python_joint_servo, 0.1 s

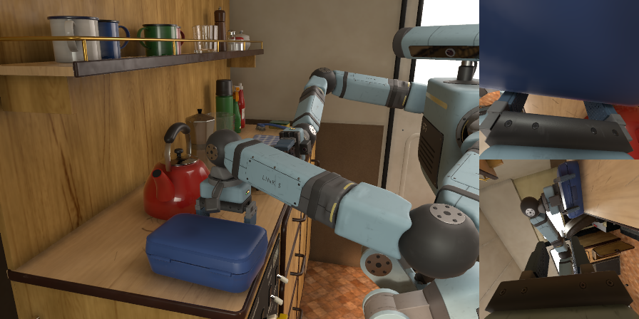R joints 100 5 -108 97 -44 -16 -121, 522 249 933, 18 98 -10, -10 -8 -99, 40. L joints 69 64 -62 94 82 -100 -70, 602 491 841, 0 -1 -100, 99 -12 0, 94. Torso joints 96. Camera 381 1182 1212, 26 -92 -29, -96 -27 0
right.servo_j([1.737, 0.080, -1.893, 1.685, -0.769, -0.277, -2.117])
right.gripper.move(0.040)
left.servo_j([1.206, 1.113, -1.076, 1.636, 1.427, -1.740, -1.215])
left.gripper.move(0.094)
torso.move(0.096)

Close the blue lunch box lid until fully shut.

left.servo_j([1.205, 1.112, -1.074, 1.609, 1.422, -1.738, -1.216])
